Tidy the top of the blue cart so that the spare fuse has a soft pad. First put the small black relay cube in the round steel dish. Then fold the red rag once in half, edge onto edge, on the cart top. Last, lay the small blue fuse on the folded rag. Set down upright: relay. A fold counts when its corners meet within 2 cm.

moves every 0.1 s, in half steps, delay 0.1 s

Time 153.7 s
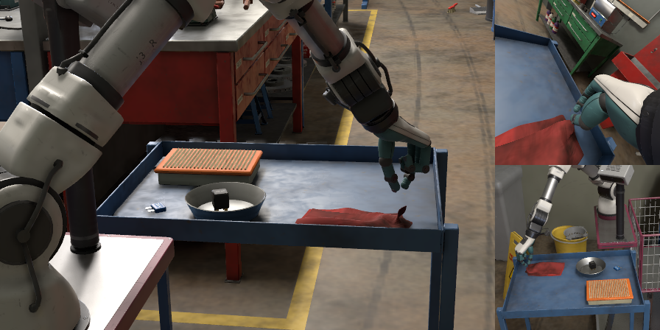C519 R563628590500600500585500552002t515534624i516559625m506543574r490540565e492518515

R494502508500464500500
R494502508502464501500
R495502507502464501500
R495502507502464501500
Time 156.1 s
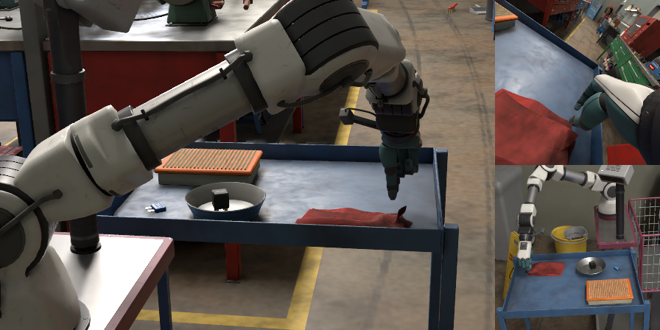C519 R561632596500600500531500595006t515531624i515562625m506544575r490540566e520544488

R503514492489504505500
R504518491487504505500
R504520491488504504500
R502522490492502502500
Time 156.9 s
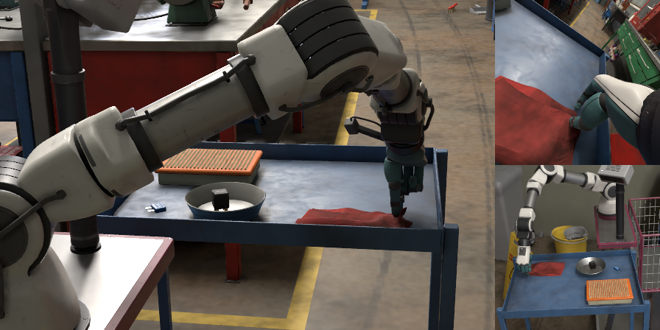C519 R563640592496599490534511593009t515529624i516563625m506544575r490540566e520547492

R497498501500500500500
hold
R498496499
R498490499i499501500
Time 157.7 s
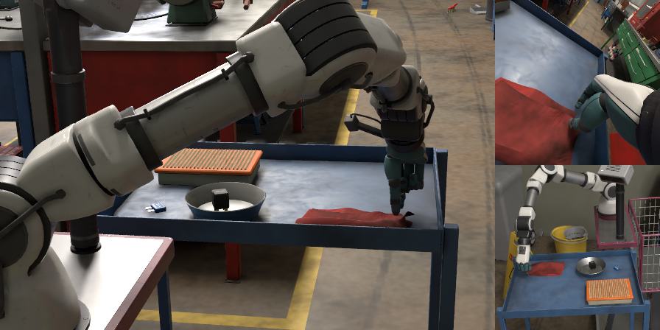C519 R562637592496599490537510592020t515522624i515571625m506544575r490540566e518543491

R491482492504512498500
R492490494503508499500
hold
hold
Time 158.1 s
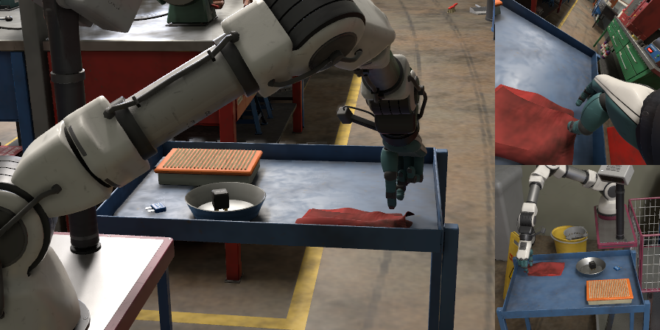C519 R561634590496600493544508589023t515520624i515574625m506544575r490540566e516538491

hold
R499502502501500498500
R500510500502500497500
R498518499504500498500
R499522497504500498500
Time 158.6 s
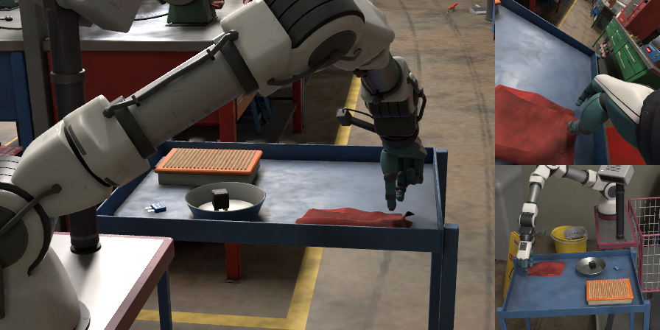C519 R561636590497600494544507590023t515520624i515574625m506544575r490540566e516538491

R501520498504500498500
R500514500504500498500
R500506500
hold
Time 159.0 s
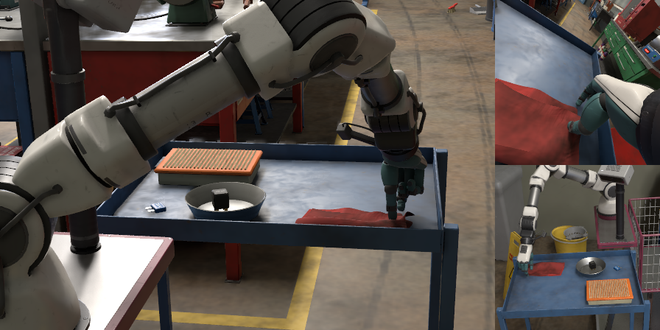C519 R562640590498600497544504590023t515520624i515574625m506544575r490540566e517540492

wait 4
R498496499
hold
hold
hold
R498498499
R498500499501500498500t500501500
R498500496t500506499i500494499m500500499
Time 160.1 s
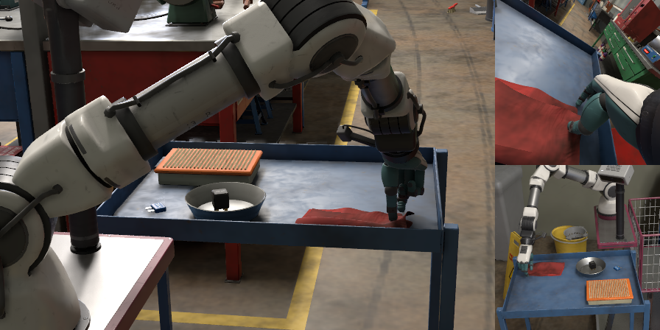C519 R562640590498600497544503590023t515520624i515574625m506544575r490540566e516539491

Rt500502500i500497500
Rt501507499i501493499m500500499
R498498499t500499500i500501500m500500501
Rt500503500i500497500m500500499
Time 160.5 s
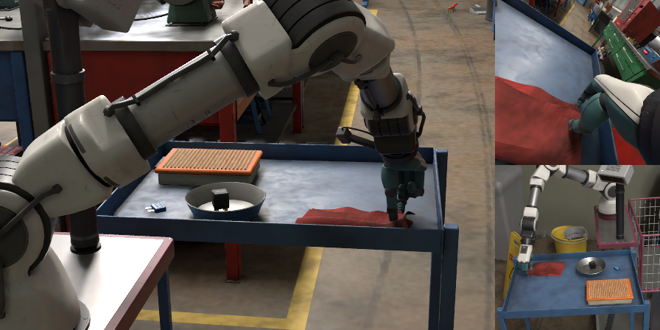C519 R562640590499600497544503590015t515525624i516568625m506544574r490540566e516539491

Rt500506499i500494499m500500497r500500497
R497496501498498499500t500504499i500495499
R494496501497488501500t500502500m500500497r500500497
R493496500499478502500i500501501m500500497r500500497
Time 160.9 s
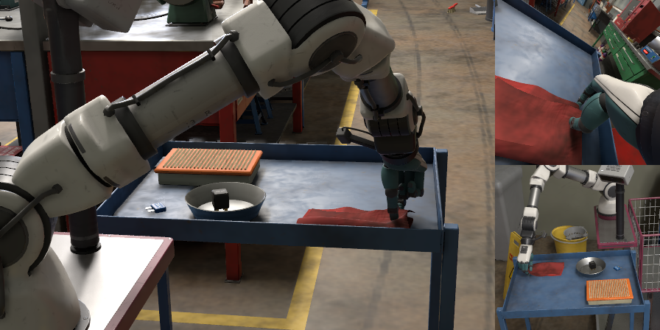C519 R562640590499600497543503590009t515529623i516564624m506543571r490540563e517540490

R492498494499476502500t500493501i499507501m500499503r500500503
R490496493497478501500t500494501e524542468
R493496495497486501500r500500504e516528480
Rm500501502
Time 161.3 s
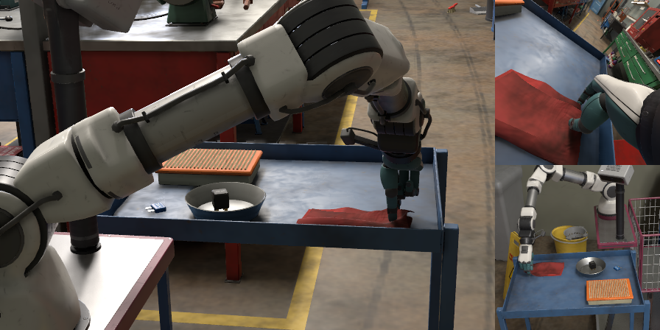C519 R560640589499600495527505596017t515524624i515570625m506542573r490540565e522548484

hold
hold
Rt500503500i500499500
Rt500506500i500496500
hold
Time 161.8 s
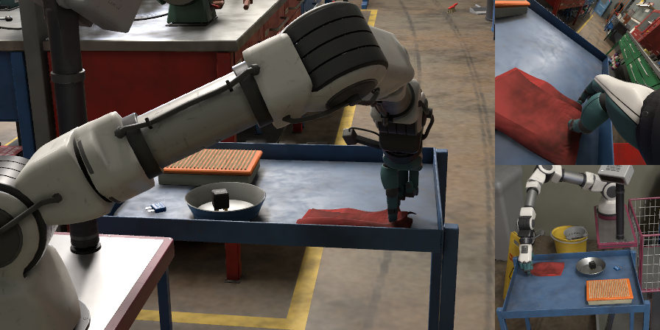C519 R560640588499600495527506596016t515526624i515570625m507543574r490540566e522548484

Rt500504500i500496500
Ri500496500
Ri500499500
Rt500504499i500496499m500500498r500500498
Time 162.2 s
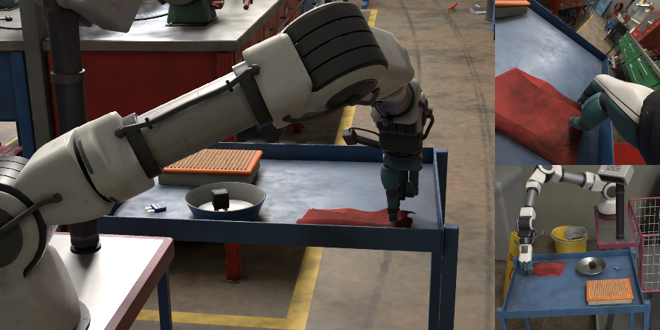C519 R560640588499600495527506596009t515530624i515565625m507543574r490540566e522548484

Rt499500500i500499500m499500500r500499500
Rt500503499i500497499m500500499r500500499
Rm500500498r500501498
Ri500497499m500500497r500500497
Rm500500497r500500497
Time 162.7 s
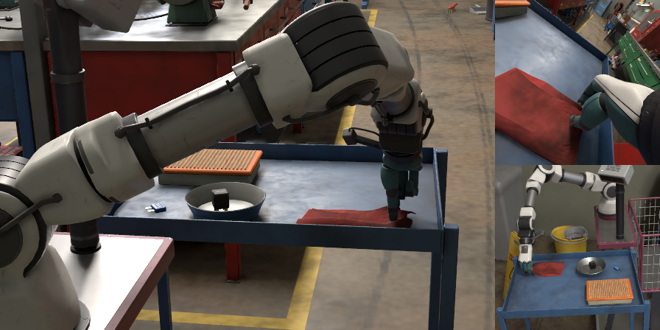C519 R560640588499600495527506596005t515533623i515562624m506543571r490541563e522548484

Rt500501500i500499500m500500497r500501498
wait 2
Rt500501500
Rt501505499i501495499r500500499
Rt501510497i502490497m500501498r500500497
Rt501510497m500500497
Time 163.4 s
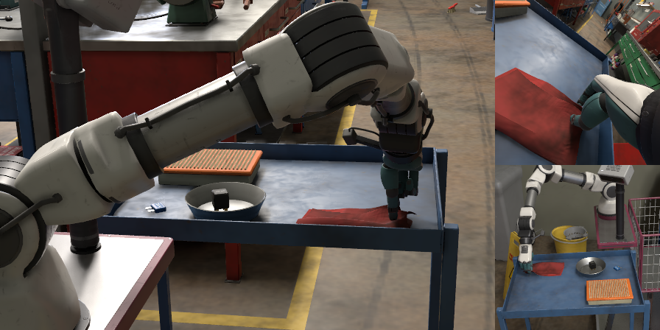C519 R560640588499600495527506596000t516536623i516558624m506543568r490542561e522548484

Rt500507498i501494498m500500497r500501497
Rm500500497
Rt500507498i501494499r500501498
Rm500501498
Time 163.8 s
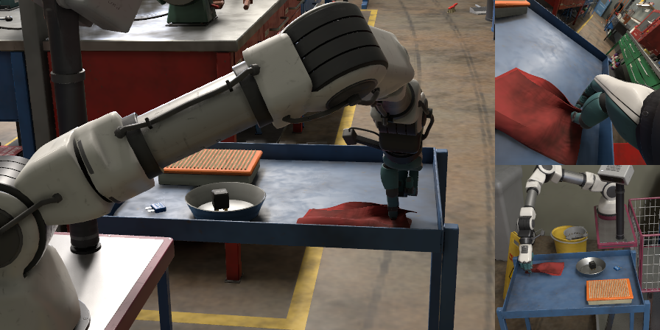C519 R560640588499600495527506596000t516540622i517556623m507544564r490542557e522548484

R499494502492500502500i501493498
R499490504483500503500t500508497i500492497
R499486509474500506500t500509497
R500484510467498509500
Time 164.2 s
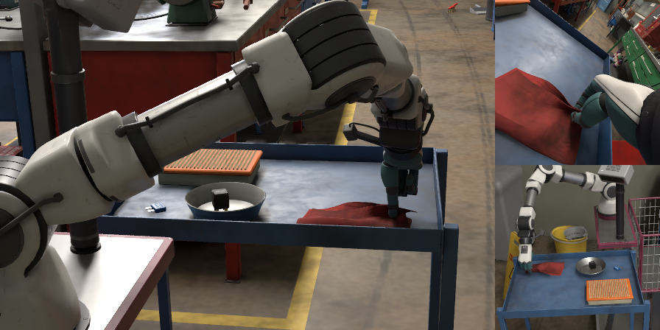C519 R560639589497599487527514595000t516540623i516555623m507545563r490543556e521548489

R500484510467498509500
R500486507471500507500
R498488506481500504500
R498492503492500502500i501492497
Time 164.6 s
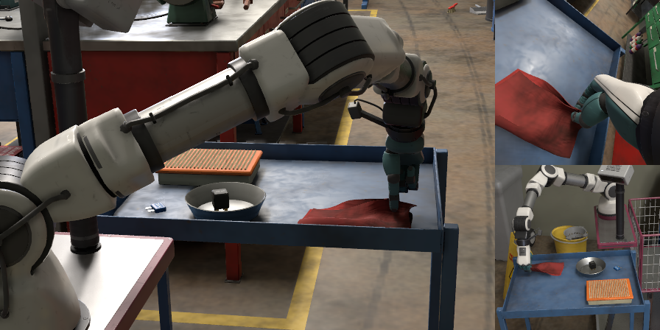C519 R561636590491593465525536590000t516540623i516555623m507545563r490543556e519550501

hold
hold
R499498502494500501500
R499500504488500504500
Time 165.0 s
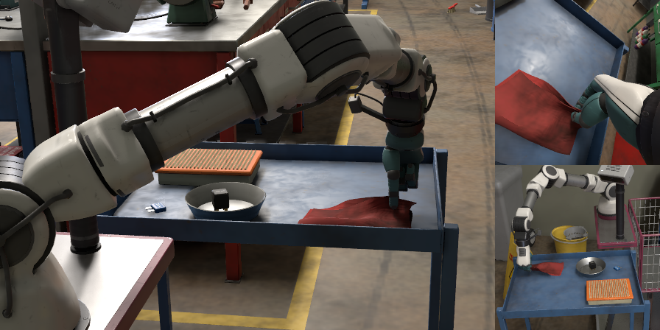C519 R561636590491593463524538589000t516540623i516555623m507545563r490543556e519551503

R500502510478500507500
R501504513473500508500
R500506514470500508500
R501504513470500508500
